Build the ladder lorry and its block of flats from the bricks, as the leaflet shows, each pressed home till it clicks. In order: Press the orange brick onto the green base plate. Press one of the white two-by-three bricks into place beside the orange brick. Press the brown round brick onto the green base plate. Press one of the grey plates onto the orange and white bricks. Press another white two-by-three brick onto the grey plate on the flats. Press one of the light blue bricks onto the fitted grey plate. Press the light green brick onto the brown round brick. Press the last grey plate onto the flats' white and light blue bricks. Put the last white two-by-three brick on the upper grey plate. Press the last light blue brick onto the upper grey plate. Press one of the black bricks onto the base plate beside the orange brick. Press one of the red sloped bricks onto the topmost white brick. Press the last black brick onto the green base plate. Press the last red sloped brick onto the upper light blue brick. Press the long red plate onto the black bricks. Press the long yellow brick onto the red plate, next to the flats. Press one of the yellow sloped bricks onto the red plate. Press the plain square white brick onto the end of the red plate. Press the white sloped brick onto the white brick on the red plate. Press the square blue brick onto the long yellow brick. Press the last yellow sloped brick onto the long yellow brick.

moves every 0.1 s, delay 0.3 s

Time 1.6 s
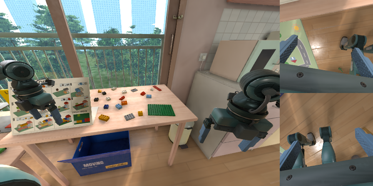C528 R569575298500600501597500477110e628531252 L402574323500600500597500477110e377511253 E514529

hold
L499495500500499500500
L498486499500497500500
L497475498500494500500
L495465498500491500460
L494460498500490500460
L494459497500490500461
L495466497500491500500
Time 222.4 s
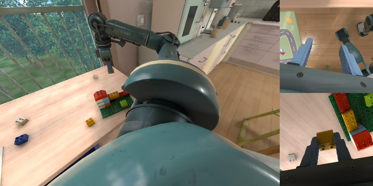C544 R463573362500600500531500405030e535536361 L401556214500600500586500551055e416508141 E429545

R518531485500491500500
R514526488499493500500
R511520492499495500500
R507514495500497500500
R503509497
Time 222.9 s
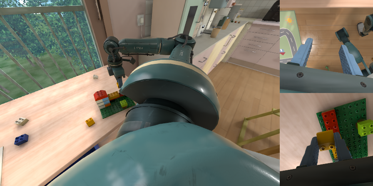C544 R473590354500600500547500411030e548536356 L401556214500600500586500551055e416508141 E429545

R501506499
R500504500
R500503500
R500502500
R500502500
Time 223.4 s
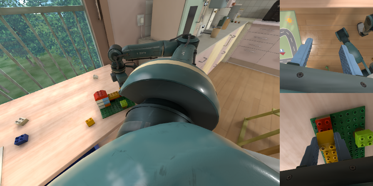C544 R475595352500600500549500413030e550535355 L401556214500600500586500551055e416508141 E429545

hold
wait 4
R499500500
hold
hold
hold
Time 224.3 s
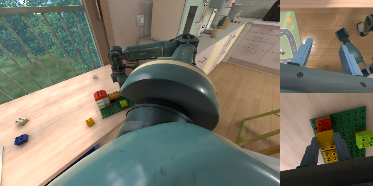C544 R475596352500600500549500413030e550535355 L401556214500600500586500551055e416508141 E429545

R497501499
R494503497500499501500
R493504496
R494504496
R497503498
R499503499
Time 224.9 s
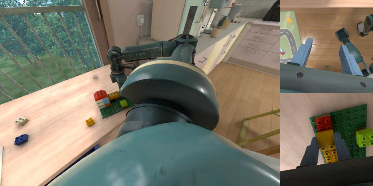C544 R473596352500600500550500413030e548535356 L401556214500600500586500551055e416508141 E429545

R500502500
R500502500
R500502500
R500503500
R500506500
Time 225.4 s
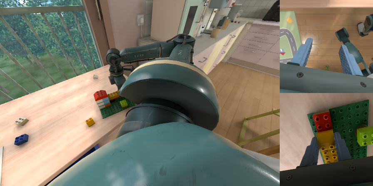C544 R472598351499600500550501413030e547535357 L401556214500600500586500551055e416508141 E429545

R500510500
R500513500
R500514500
R500515500
hold
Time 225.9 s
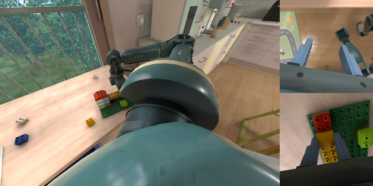C544 R472599351499600500550501413030e547536357 L401556214500600500586500551055e416508142 E429545

hold
R500508500
R500502500500500500510
R500501500500500500508
R500499500
hold
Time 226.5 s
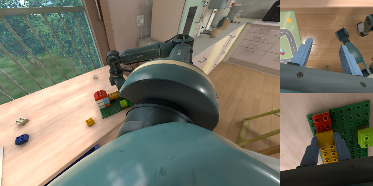C544 R472599351500600500550500413031e546536357 L401557214500600500586500551055e416508142 E429545

hold
hold
R500491500
R500480500
R499468500e501503501
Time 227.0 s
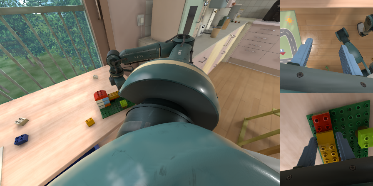C544 R472599351500600501550500413038e546535357 L401556214500600500586500551055e416508141 E429545

R497461499500500500508e497505502
R485460495499502501500
R471465490498505503500
R457478485497508504500
R450490482497509505500
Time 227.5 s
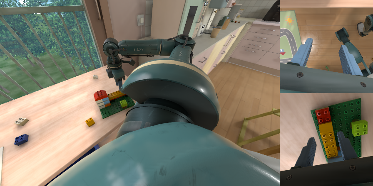C544 R471585350499600501549501413046e547536357 L401556214500600500586500551055e416508141 E429545

R446499480497509506500
R446503480498509507500
R446505481498509507500
R445506481498509507500
R445507481498509507500
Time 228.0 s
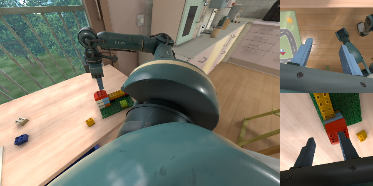C544 R445578341489599496535500406046e522537363 L401556214500600500586500551055e416508141 E429545

R446508481499509507500
R447509481499509507500e457501493
R447509481499509507500
R446509481500509508500
R447510481500509508500
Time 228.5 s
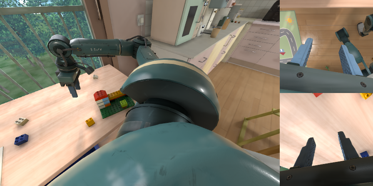C544 R419581331479598495521500402046e502539362 L401556214500600500586500551055e416508141 E429545

R447511481500509507500
R447511482500509507500
R447511482500509508500
R447511482501509508500
R447512482501509507500
